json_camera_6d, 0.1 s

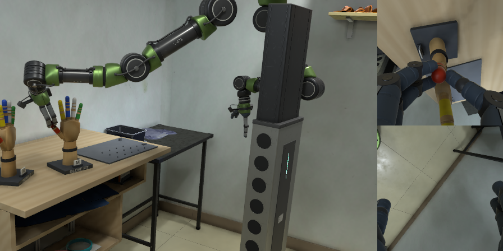R 270 -2 1990, -10 73 67, -31 -66 68, 126, tips 0 -75 146, 12 74 147, -12 74 147. L -541 -14 1473, 15 84 53, -60 -35 72, 8, tips 0 14 144, 12 -12 146, -12 -11 146. Base. Camera 552, 7 -97 -22
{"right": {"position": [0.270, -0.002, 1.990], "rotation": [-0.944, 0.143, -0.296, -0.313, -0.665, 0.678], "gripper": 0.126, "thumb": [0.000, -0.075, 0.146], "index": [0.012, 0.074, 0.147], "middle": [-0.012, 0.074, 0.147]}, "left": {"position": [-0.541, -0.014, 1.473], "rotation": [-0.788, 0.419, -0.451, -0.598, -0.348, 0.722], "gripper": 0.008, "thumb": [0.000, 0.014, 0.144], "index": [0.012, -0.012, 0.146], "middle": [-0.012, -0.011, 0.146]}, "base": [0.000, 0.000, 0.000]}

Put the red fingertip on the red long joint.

{"right": {"position": [0.270, -0.002, 1.990], "rotation": [-0.944, 0.142, -0.297, -0.313, -0.664, 0.679], "gripper": 0.126, "thumb": [0.000, -0.075, 0.146], "index": [0.012, 0.074, 0.147], "middle": [-0.012, 0.074, 0.147]}, "left": {"position": [-0.540, -0.013, 1.474], "rotation": [-0.788, 0.423, -0.447, -0.597, -0.350, 0.722], "gripper": 0.000, "thumb": [0.000, 0.002, 0.140], "index": [0.012, 0.000, 0.142], "middle": [-0.012, -0.001, 0.143]}, "base": [0.000, 0.000, 0.000]}
